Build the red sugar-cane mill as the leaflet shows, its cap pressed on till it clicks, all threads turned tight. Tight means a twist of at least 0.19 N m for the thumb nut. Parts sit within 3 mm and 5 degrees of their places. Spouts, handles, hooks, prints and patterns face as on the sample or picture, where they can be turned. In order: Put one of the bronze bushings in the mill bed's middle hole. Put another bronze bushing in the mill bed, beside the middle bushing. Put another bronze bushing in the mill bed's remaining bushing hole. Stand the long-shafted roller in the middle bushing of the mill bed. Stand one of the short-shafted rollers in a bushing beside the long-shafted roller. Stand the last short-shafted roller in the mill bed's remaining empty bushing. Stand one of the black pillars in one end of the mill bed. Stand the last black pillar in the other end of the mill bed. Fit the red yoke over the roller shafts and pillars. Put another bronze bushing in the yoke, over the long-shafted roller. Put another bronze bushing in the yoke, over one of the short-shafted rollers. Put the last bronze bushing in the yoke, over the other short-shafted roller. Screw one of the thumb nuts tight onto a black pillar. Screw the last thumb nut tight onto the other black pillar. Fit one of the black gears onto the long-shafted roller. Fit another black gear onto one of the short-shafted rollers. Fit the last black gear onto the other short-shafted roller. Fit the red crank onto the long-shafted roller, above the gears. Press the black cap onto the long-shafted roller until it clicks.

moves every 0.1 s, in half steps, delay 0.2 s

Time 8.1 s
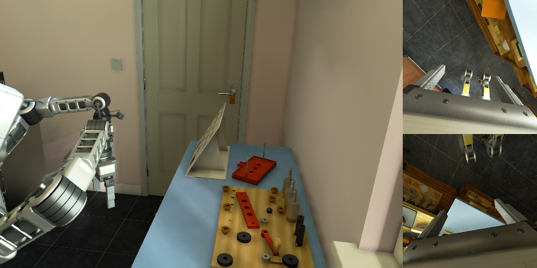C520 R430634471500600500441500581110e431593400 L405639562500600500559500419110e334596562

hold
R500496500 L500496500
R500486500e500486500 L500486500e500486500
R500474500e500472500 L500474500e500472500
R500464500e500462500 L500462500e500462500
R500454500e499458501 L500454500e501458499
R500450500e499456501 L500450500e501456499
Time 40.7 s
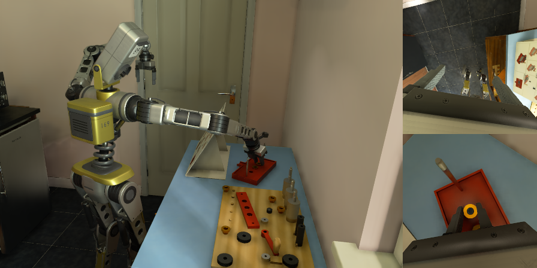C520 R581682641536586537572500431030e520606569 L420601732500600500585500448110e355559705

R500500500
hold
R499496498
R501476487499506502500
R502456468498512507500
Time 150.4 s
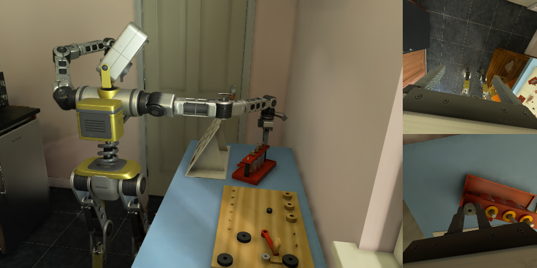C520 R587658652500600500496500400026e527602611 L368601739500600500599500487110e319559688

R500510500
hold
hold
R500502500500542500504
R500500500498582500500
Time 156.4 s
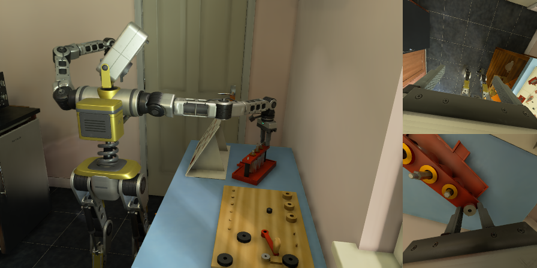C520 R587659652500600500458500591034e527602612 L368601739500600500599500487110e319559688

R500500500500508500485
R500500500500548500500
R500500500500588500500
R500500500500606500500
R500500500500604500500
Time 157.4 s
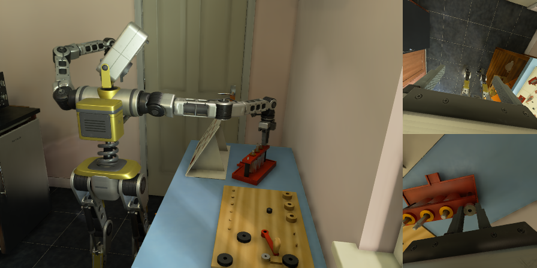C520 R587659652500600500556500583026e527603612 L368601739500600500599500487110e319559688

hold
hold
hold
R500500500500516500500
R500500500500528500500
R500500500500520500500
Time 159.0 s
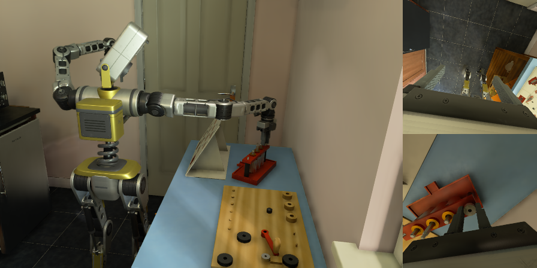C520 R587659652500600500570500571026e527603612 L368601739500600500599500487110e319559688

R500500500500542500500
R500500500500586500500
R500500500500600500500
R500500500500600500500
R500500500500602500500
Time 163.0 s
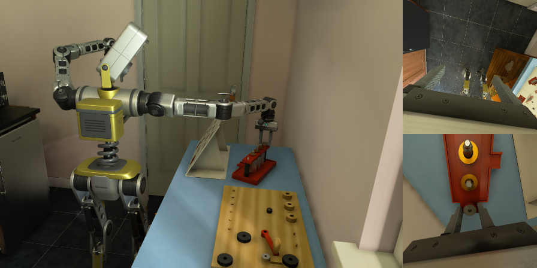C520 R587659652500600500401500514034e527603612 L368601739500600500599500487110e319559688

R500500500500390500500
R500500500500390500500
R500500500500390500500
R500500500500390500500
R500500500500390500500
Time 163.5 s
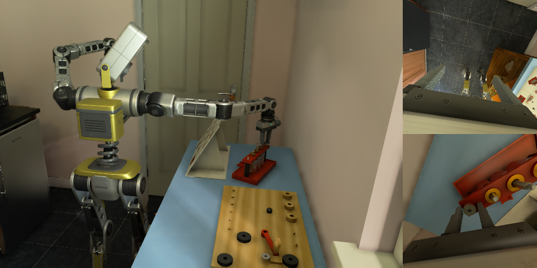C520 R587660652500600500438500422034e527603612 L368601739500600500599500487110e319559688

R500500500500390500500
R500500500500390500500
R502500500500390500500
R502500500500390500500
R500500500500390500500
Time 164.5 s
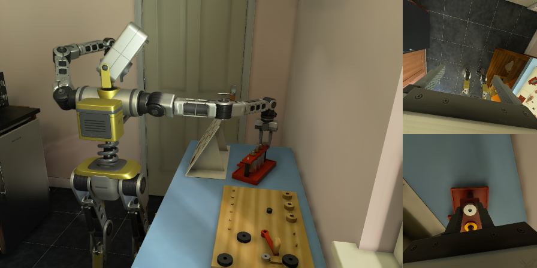C520 R587660652500600500599500484034e527603612 L368601739500600500599500487110e319559688

R500500500500390502500
R500500500500390502500
R500500500500390500500
R500500500500390500500
R500500500500390500500
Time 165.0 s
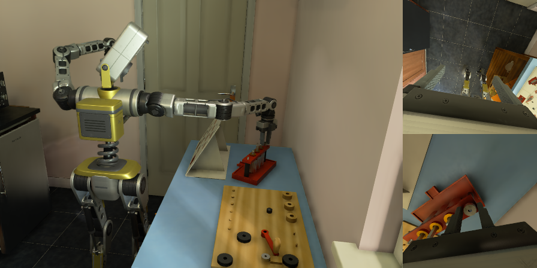C520 R587660652500600500563500577034e527603612 L368601739500600500599500487110e319559688

R500500500500390500500
R500500500500390500500
R500500500500398500500
R500500500500436500500
hold
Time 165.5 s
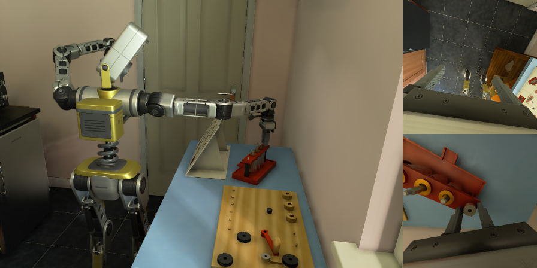C520 R587660652500600500467500595034e527603612 L368601739500600500599500487110e319559688

R500500500500496500500
hold
hold
R500500500500548500485
R500500500500594500500
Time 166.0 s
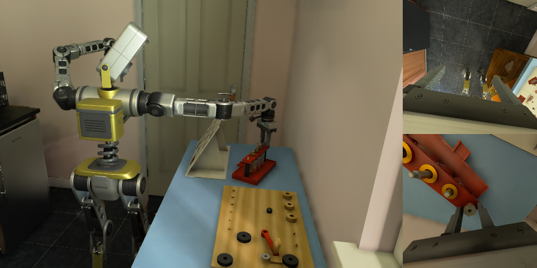C520 R587660652500600500458500591034e527603612 L368601739500600500599500487110e319559688

R500500500500608500500
R500500500500610500500
R500500500500610500500
R500500500500610500504
R500500500500610500500
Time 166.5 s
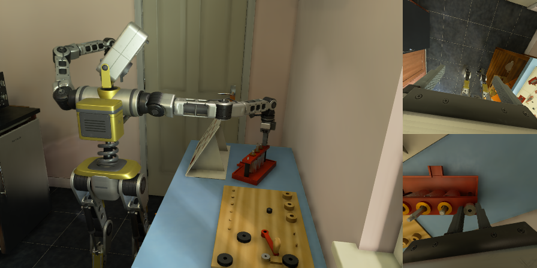C520 R587660652500600500551500586026e527603612 L368601739500600500599500487110e319559688

R500500500500610500500
R500500500500610500500
R500500500500610500500
R500500500500610500500
R500500500500610500500
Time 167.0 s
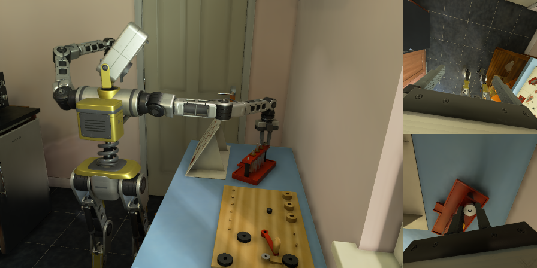C520 R587660652500600500600500500026e527603612 L368601739500600500599500487110e319559688

R500500500500610500500
R500500500500610500500
R498500500500610500500
R498500500500610500500
R498500500500610500500
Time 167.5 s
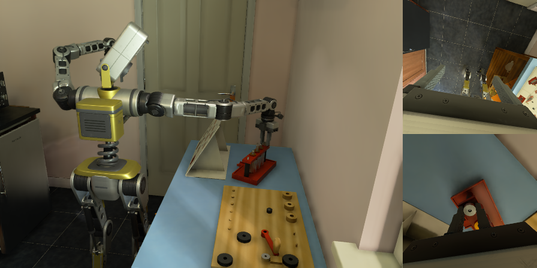C520 R587660652500600500550500414026e527603612 L368601739500600500599500487110e319559688

R498500500500610500500
R498500500500610500500
R498500500500610500500
R498500500500610500500
R498500500500610500500
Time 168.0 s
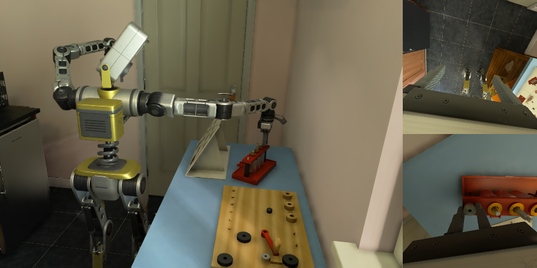C520 R587660652500600500451500413026e527602611 L368601739500600500599500487110e319559688

R500500500500610500500
R500500500500610500500
R500500500500610500500
R500500500500610500500
R500502500500610500500
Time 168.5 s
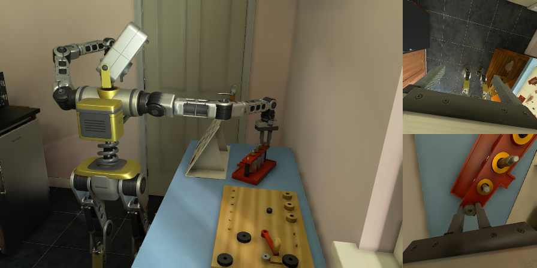C520 R587660652500600500400500498026e527603612 L368601739500600500599500487110e319559688

R500502500500604500500
R500500500500564500500
R500500500500522500500
hold
hold
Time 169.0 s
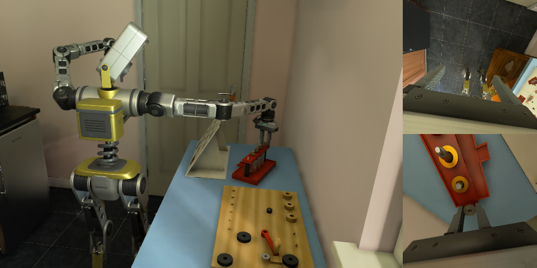C520 R587660652500600500423500563026e527603612 L368601739500600500599500487110e319559688

R500500500500454500510
R500500500500408500508
R500500500500392500500
R500500500500390500500
R500500500500390500500
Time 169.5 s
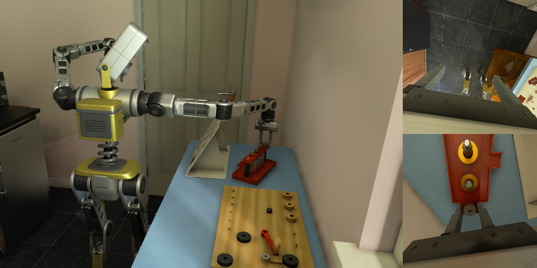C520 R587660652500600500401500514034e527603612 L368601739500600500599500487110e319559688

R500500500500390500500
R500500500500390500500
R500500500500390500500
R500500500500390500500
R500500500500390500500
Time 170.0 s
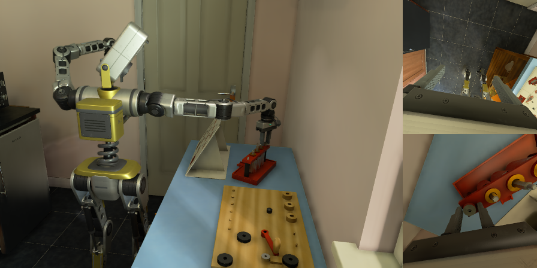C520 R587660652500600500438500422034e527603612 L368601739500600500599500487110e319559688

R500500500500390500500
R502500500500390500500
R502500500500390500500
R500500500500390500500
R498500500500390500500
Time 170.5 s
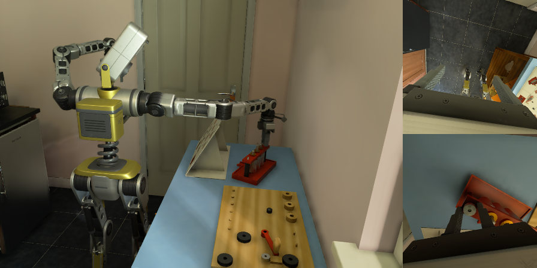C520 R587660652500600500536500407034e527603612 L368601739500600500599500487110e319559688

R500500500500390500500
R500500500500390500500
R500500500500390500500
R500500500500390500500
R500500500500390500500
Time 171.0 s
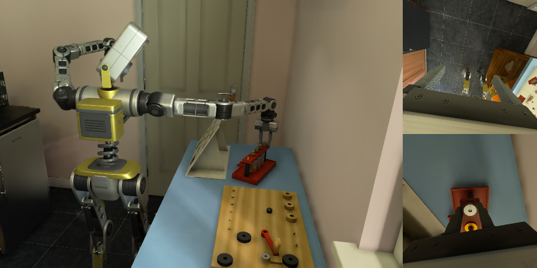C520 R587660652500600500599500484034e527602611 L368601739500600500599500487110e319559688

R500500500500390500500
R500500500500390500500
R500500500500390502500
R500500500500390500500
R500500500500390500500
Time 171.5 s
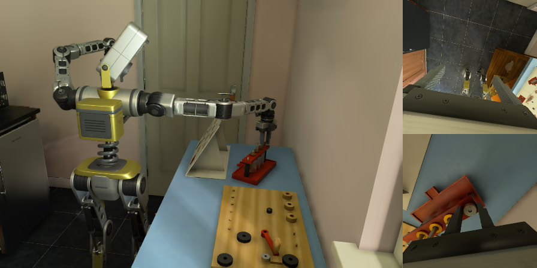C520 R587660652500600500564500577034e527603612 L368601739500600500599500487110e319559688

R500500500498390500500
R500500502500390500500
R500500500500398500500
R500500498500436500500
hold
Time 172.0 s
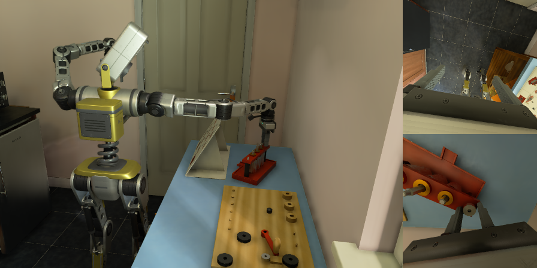C520 R587660652500600500468500595034e527603612 L368601739500600500599500487110e319559688

hold
R500500500500500500500
hold
R500500500500508500485
R500500500500546500500
R500500500500588500500
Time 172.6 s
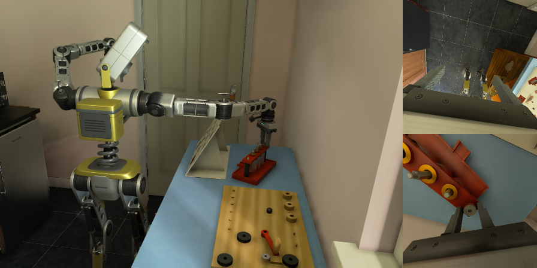C520 R587660652500600500460500592034e527603612 L368601739500600500599500487110e319559688

R500500500500606500500
R500500500500610500500
R500500500500610500500
R500500500500610500500
R500500500500610500500
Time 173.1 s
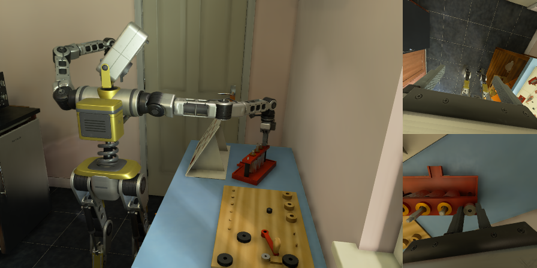C520 R587660652500600500551500586027e527603612 L368601739500600500599500487110e319559688

R500500500500610500500
R500500500500610500500
R500500500500610500500
R500500500500610500500
R500500500500610500500
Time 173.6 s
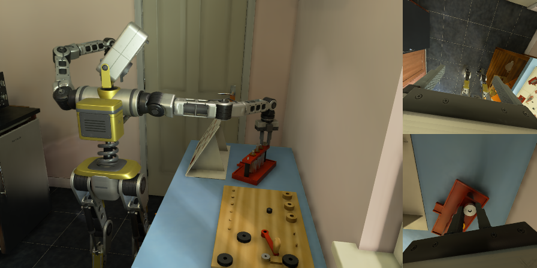C520 R587660652500600500600500499027e527603612 L368601739500600500599500487110e319559688

R500502500500610500500
R500502500500612500500
R500502500500612500500
R498502500500608500500
R498500500500594500500
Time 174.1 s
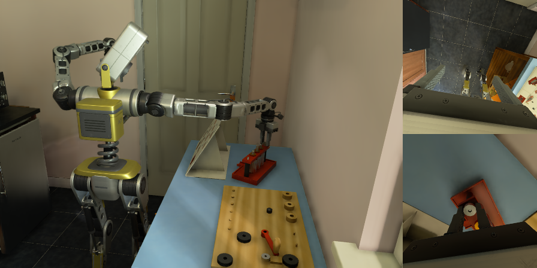C520 R587660652500600500549500413027e527603612 L368601739500600500599500487110e319559688

R498500500500576500500
R498500500500554500500
R498500500500534500500
R498500500500524500500
R498500500500524500500
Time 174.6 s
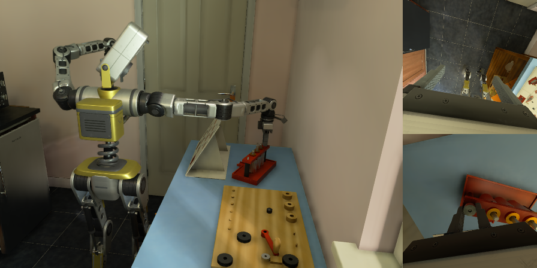C520 R587660652500600500488500401027e527603612 L368601739500600500599500487110e319559688

R498500500500524500500
R498500500500526500500
R498500500500544500500
R498500500500562500500
R498500500500570500500
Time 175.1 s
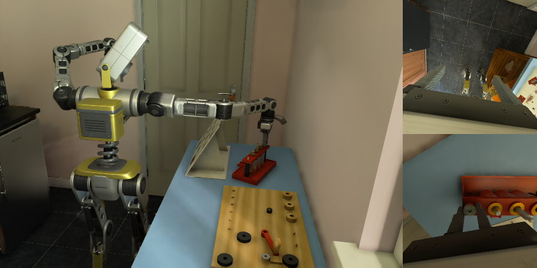C520 R587660652500600500459500409027e527603612 L368601739500600500599500487110e319559688

R498500500500568500500
R500500500500552500500
R500500500500534500500
R500500500500526500500
R498500500500524500500
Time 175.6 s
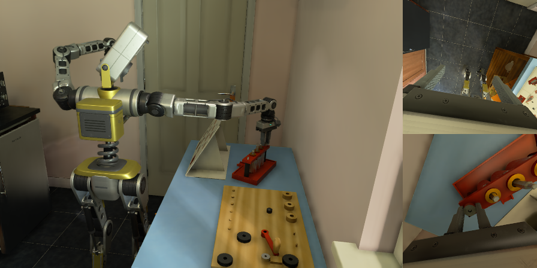C520 R587660652500600500419500442027e527603612 L368601739500600500599500487110e319559688

R498500500500524500500
R500500500500526500500
R500500500500544500500
R500500500500562500500
R500500500500570500500
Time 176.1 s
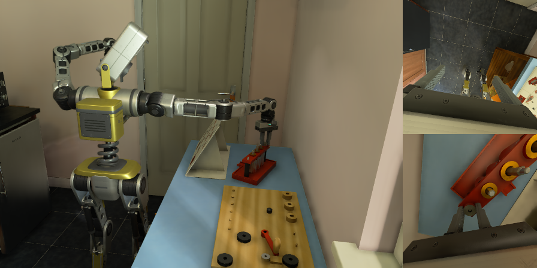C520 R587660652500600500405500468027e527603612 L368601739500600500599500487110e319559688

R500500500500572500500
R500500500500572500500
R500500500500574500500
R500500500500574500500
R500500500500568498500
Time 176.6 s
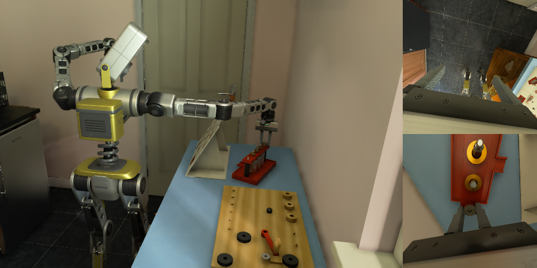C520 R587660652500600500406500535027e527604612 L368601739500600500599500487110e319559688

R500500500500542498500
R500500500500514500500
hold
hold
R500500500500454500510
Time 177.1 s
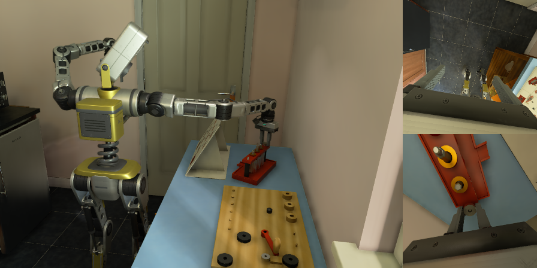C520 R587660652500600500423500563027e527603612 L368601739500600500599500487110e319559688

R500500500500406500508
R500500500500390500500
R500500500500390500500
R500500500500390500500
R500500500500390500500
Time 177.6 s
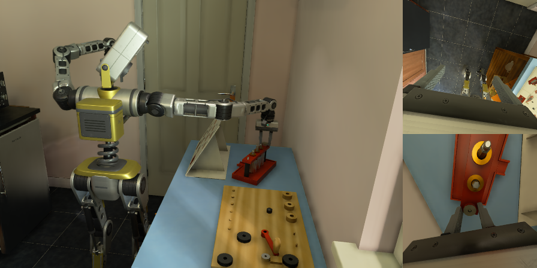C520 R587660652500600500400500493035e527603612 L368601739500600500599500487110e319559688

R500500500500390500500
R500500500500390500500
R500500500500390500500
R500500500500390500500
R500500500500390500500
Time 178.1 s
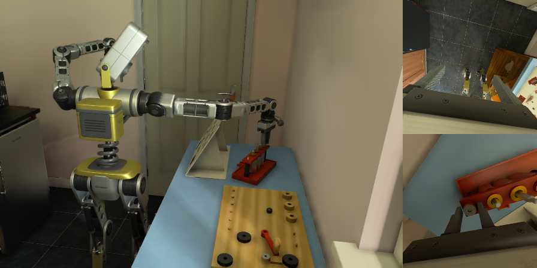C520 R587660652500600500456500410035e527603612 L368601739500600500599500487110e319559688

R500500502500390500500
R500500502500390500500
R500500500500390500500
R500500500500390500500
R500500500500390500500
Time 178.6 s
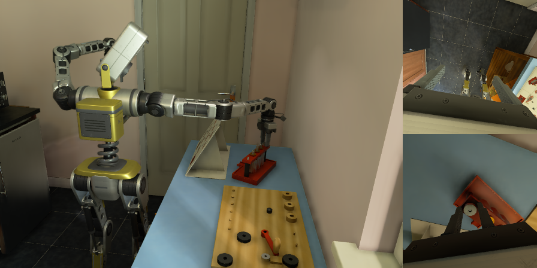C520 R587660652500600500555500417035e527603612 L368601739500600500599500487110e319559688

R500500500500390500500
R500500500500390500500
R500500500500390500500
R500500498500390500500
R500500498500390500500
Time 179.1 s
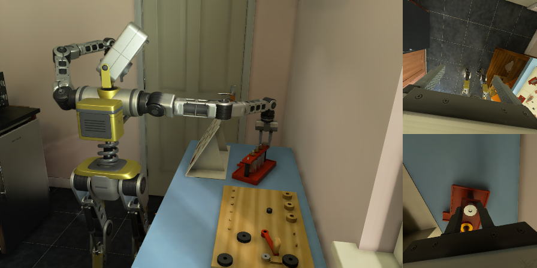C520 R587660652500600500600500506035e527603612 L368601739500600500599500487110e319559688

R500500500500396500500
R500500500500436500500
R500500500500478500500
hold
hold
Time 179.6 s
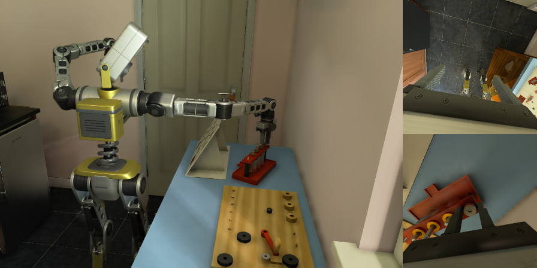C520 R587660652501600500572499569035e527602611 L368601739500600500599500487110e319559688

R500500500500530502485
R500500500500560502500
R500500500500570500500
R500500500500572500500
R500500500500572500500
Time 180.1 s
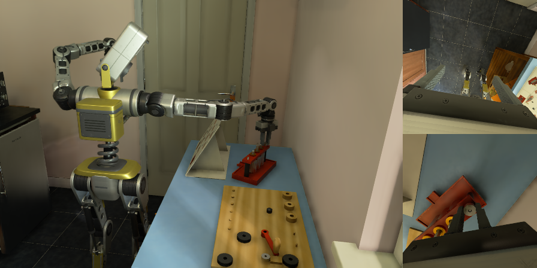C520 R587660652500600500592500540026e527603612 L368601739500600500599500487110e319559688

R500500500500570500493
R500500500500570500504
R500500500500568500500
R500500500500552500500
R500500500500534500500
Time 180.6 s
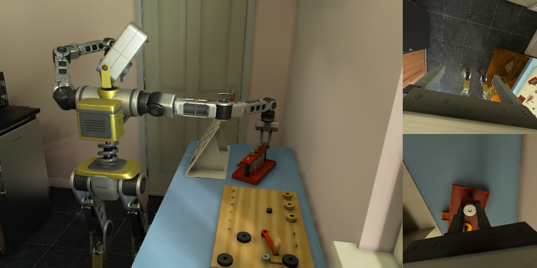C520 R587660652500600500597500475026e527603612 L368601739500600500599500487110e319559688

R500500500500496500500
hold
hold
hold
hold
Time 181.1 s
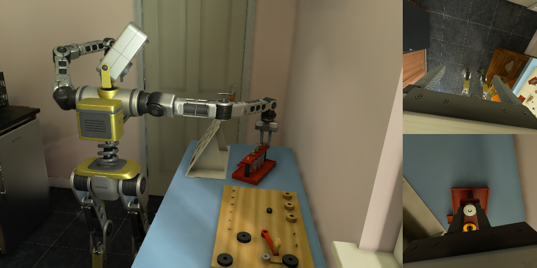C520 R587660652500600500595500468026e527603612 L368601739500600500599500487110e319559688

R500500500500512500500
R500500500500526500500
R500500500500522500500
R500500500500510500500
hold
hold
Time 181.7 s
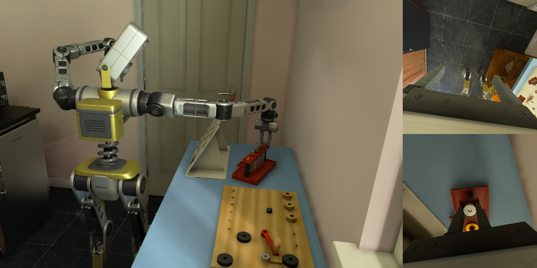C520 R587660652500600500591500458026e527603612 L368601739500600500599500487110e319559688

R500500500500504500510
R500500500500504500509
hold
hold
R501488494500502500500
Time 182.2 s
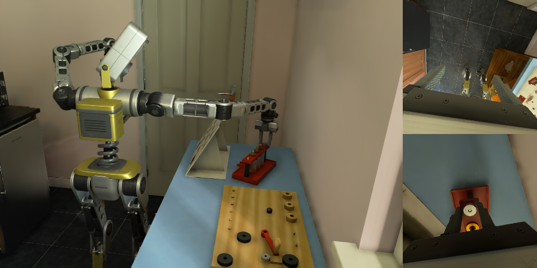C520 R587660652500600500590500456035e527603612 L368601739500600500599500487110e319559688

R500468486500504500500
R502456462500512500500
R504458432500522500500
R505466410500528500507
R505478398500532500500
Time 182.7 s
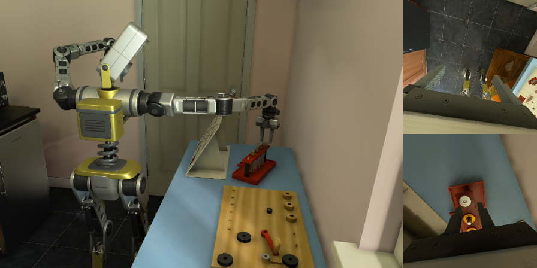C520 R587652644500600500586500448035e526592606 L368601739500600500599500487110e319559688

R505494400500532502500
R503512408500530502500
R503520422500526500500
R503520436500522500500
R502514458498514500500
